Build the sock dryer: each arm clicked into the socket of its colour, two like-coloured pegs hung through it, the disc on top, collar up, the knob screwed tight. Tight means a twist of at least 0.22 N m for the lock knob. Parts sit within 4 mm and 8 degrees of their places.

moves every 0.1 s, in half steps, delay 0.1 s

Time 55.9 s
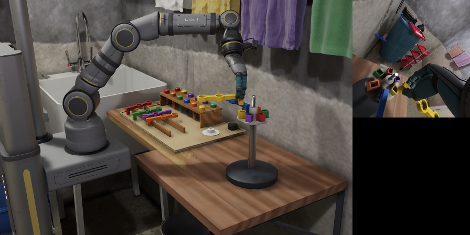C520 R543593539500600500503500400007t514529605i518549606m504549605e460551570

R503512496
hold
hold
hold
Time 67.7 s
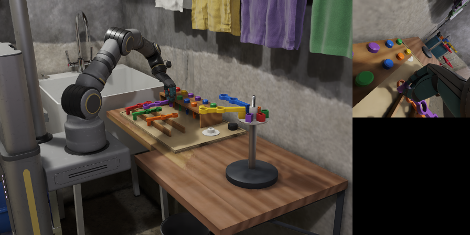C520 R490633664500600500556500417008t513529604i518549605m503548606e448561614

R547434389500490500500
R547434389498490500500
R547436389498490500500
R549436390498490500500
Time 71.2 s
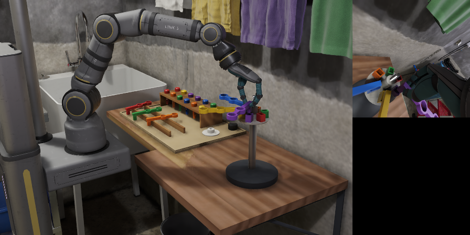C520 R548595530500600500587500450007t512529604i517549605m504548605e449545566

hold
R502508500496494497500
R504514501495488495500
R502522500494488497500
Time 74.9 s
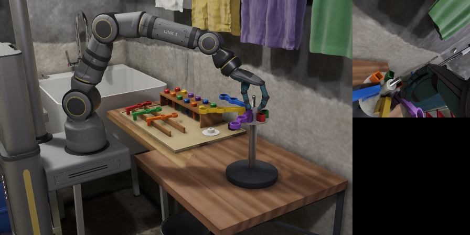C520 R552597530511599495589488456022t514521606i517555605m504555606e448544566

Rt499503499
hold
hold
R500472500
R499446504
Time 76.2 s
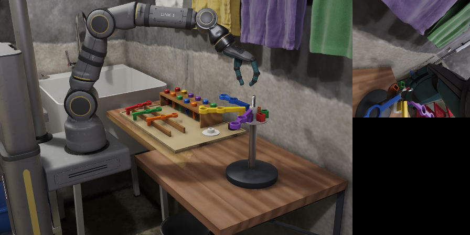C520 R549586553510599494584489447019t513523605i517555605m504555606e443541573

R483520627502518502500e505504525
R479522626501518504500
R473524624504518503500
R467528623504518503500
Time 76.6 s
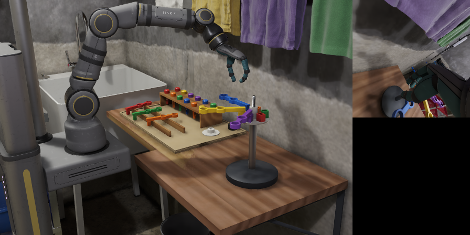C520 R545589575508600494578490438019t513523605i517555605m504555606e443542578

R458532617504518503500
R452536615501518504500
R443538607501518504500
R438542603502516502500
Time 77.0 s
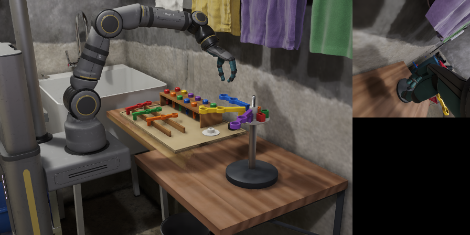C520 R538595597506600495571492430019t513523605i517555605m504555606e444543584

R429546595504516503500
R423548591504518503500
R416550584504518503500
R413552577502518502500
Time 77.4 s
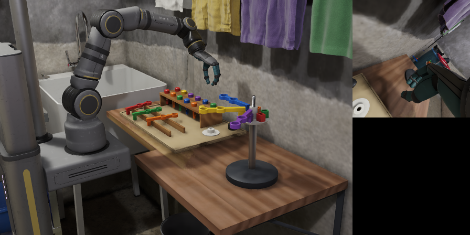C520 R526603615504600496563494423019t513523605i517555605m504555606e443544590

R408554570502516502500
R405554564502516502500
R401556559503516504500
R400556555504514503500
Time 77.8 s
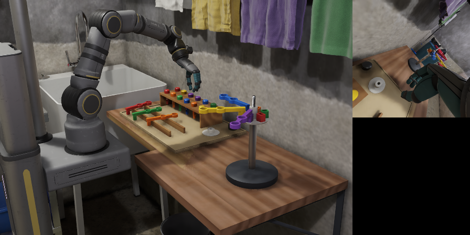C520 R510612628503600497555496416019t513523605i517555605m504555606e441545594

R400558553504514503500
R398556553502514502500
R398556553502516502500
R400558553502516502500
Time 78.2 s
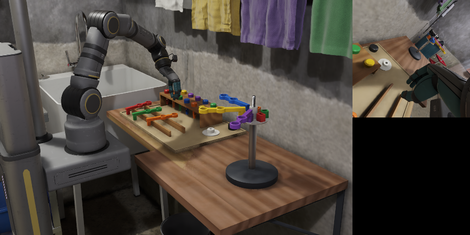C520 R492622638502600498547498412019t513523605i517555605m504555606e438546599

R402558551504516503500
R409562548504514503500
R433564535
R461564521502506502500e510526532
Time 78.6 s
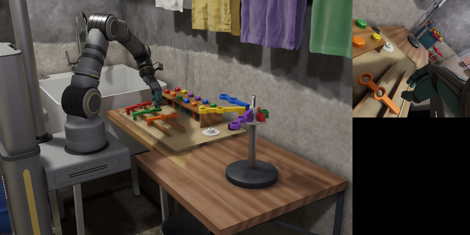C520 R474633647501600499538499408019t513523605i517555605m504555606e437549606

R485546508
hold
hold
hold
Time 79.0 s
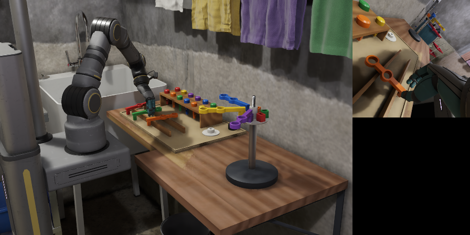C520 R469642650500600500536500407019t513523605i517555605m504555606e438553610

hold
hold
hold
R503498496
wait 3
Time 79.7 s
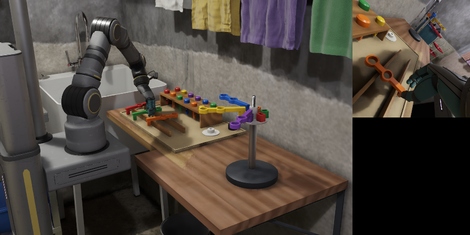C520 R469642650500600500536500407019t513523605i517555605m504555606e438553610

hold
R500510498
R500522498
R500530498
R500530500
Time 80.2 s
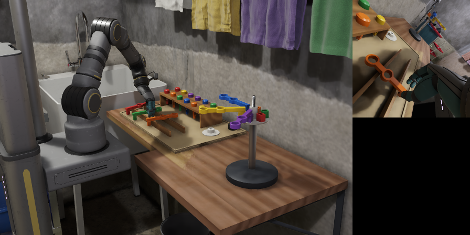C520 R469643649500600500536500407019t513523605i517555605m504555606e438553610

R500520500
R500510498
hold
hold
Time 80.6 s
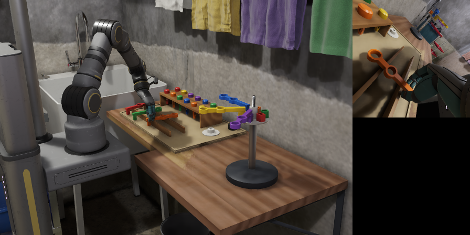C520 R468648650500600500536500407019t513523605i517555605m504555606e439555612

hold
Rt500507499i500495500m500494499
hold
Ri500495500m500495500
Rt500502500i500495500
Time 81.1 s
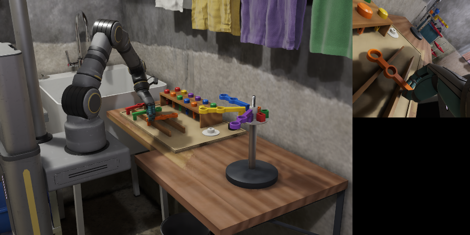C520 R468648649500600500536500407011t513527604i517551605m504551605e439555612

Ri500499500m499500500
Rt500507498i500496498m500499499
Rt501512496i500494497m500497498
Rt501513495i500492497m500496498
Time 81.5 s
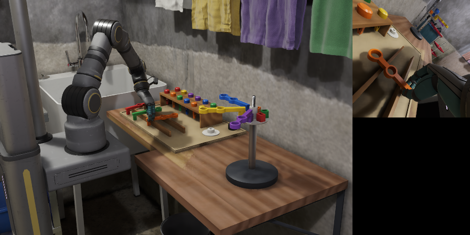C520 R468648649500600500536500407010t513528605i518550605m503550605e439555612

R502486500t501513495m500495498
R502460500t501512496i499491497
R511434491500498500500
R528420473500494500500
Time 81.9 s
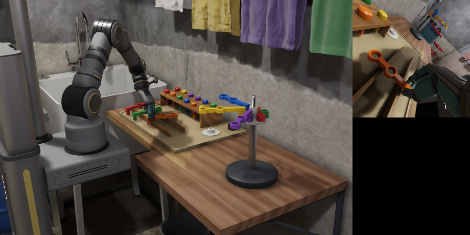C520 R468645650500600500536500407008t513530604i518549605m503550605e438554611

R551422454500490500500
R569430437500486500500
R583436426498486500500
R587440423498484500500
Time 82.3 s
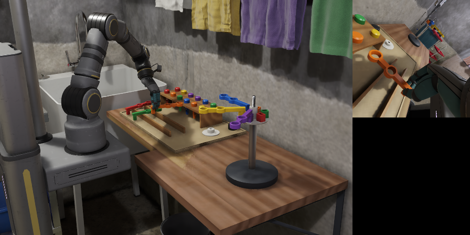C520 R476632643500600500541500409008t513529604i517549605m503549605e437547602

R587442421498484500500
R587442421500484498500
R587442421500484498500
R587442423500484500500
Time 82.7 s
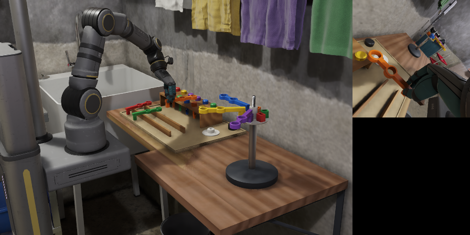C520 R491621630500600500550500413008t513529604i517549605m503549605e435543592

R587442423500484500500
R589442423500484500500
R587444421500482498500
R588444419500482498500
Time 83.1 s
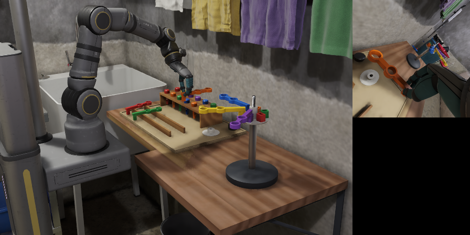C520 R506611616500600500558500418008t513529604i517549605m503549605e434540585

R586446417500482498500
R586446417498484500500
R584450414498484500500
R584452413500484500500
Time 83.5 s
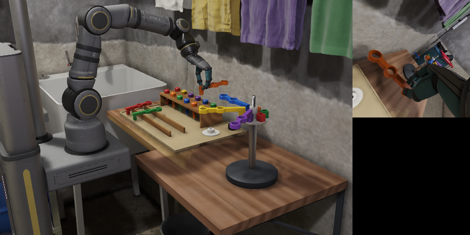C520 R522602602500600500566500425008t513529604i517549605m503549605e435540582

R581456408500482498500
R579460406500482498500
R576464401500482498500
R574470399500482500500
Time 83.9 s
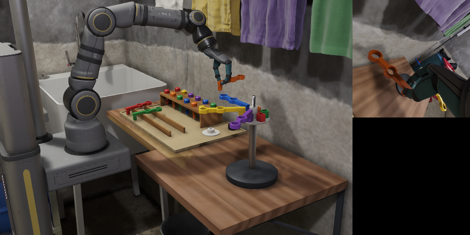C520 R536594586500600500574500432008t513529604i517549605m503549605e440541580

R569478392500482500500
R562486387498482498500
R556494384500482498500
R554500384500482498500
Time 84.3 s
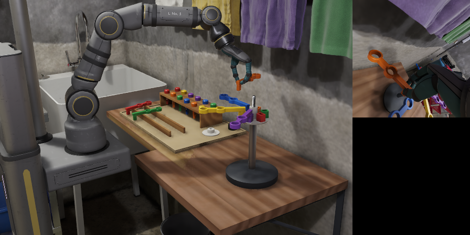C520 R549589567499600500581501441008t513529604i517549605m503549605e448544577

R546514401500484500500
R532534430
R517540462498494498500
R506528483
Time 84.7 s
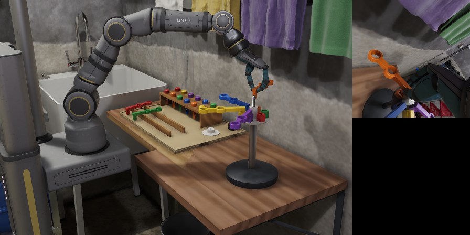C520 R557592549499600500586501449008t513529604i517549605m503549605e456548571

hold
hold
hold
hold
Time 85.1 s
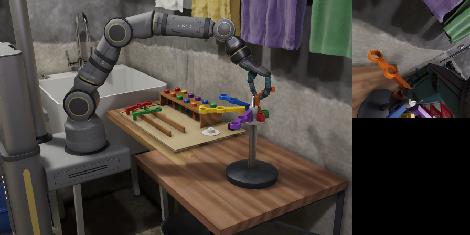C520 R558595547501600500586499450008t513529604i517549605m503549605e456548571

hold
R500500502
R499500504t500512496
hold
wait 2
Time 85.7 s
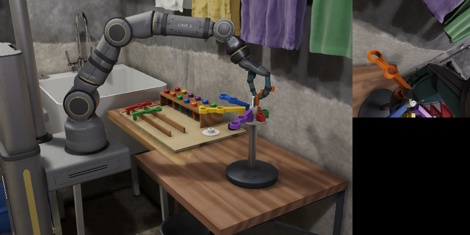C520 R558595548501600500586499450008t513529604i517549605m503549605e456548571

R502506500503496496500
R500514500503494490500
R500522500503496490500
R498522500
R500516500
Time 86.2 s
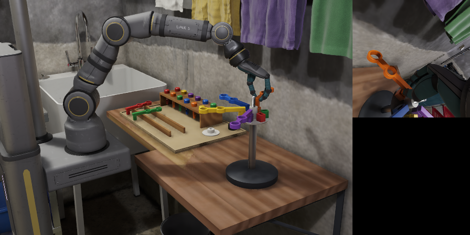C520 R558597548504600501588497452008t513529604i517549605m503549605e454547570

hold
hold
hold
R500508500t500509497i500494498m501497499
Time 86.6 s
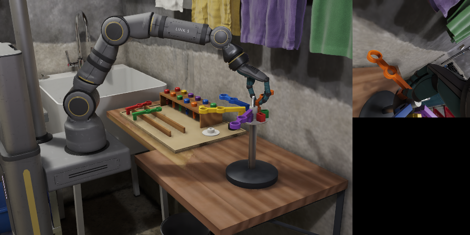C520 R558599548505600502587496452008t513529604i517549605m503549605e454547570

R500514500t500503499i500498499m500499499
Rt500499500i500501500m500501500
R502506500t500499500i500501500
Rt500498500i500502500m500502500
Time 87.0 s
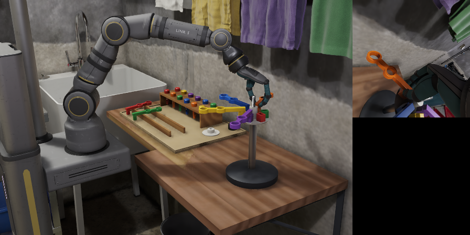C520 R558601548505600502587496452010t513528604i517550605m503550605e454547571

R502496500t500498500i500502500m500503500
R500482500t500497500i500503500m500503500
R500468498
R503468492496500497500i500502500m500502500
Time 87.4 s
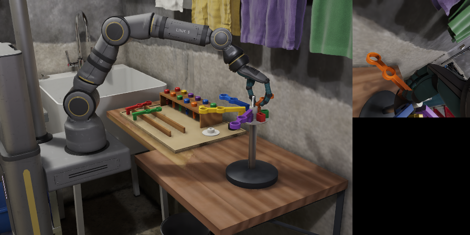C520 R558600548505600502587496452016t512525604i517553605m503553605e454547571

R508478487491500493500
R510492483489500490500i500501500
R510502485489500490500
R508510489
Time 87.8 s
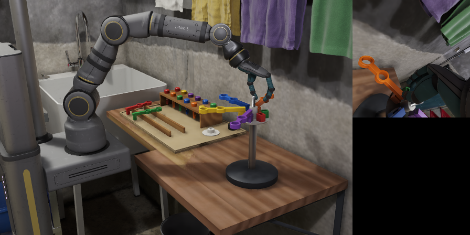C520 R559596545509600497587490452018t512524604i517555605m503555605e454547571

R505516495494500497500
R502522498
R500524500
R500530500
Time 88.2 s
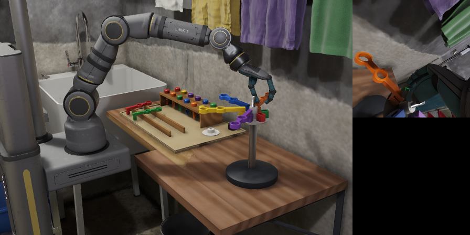C520 R560598544512599494587487452017t512525604i517555605m503555605e454547571

R502536500t500498501
R504536499t500496501
Rt500495502
Rt500493502
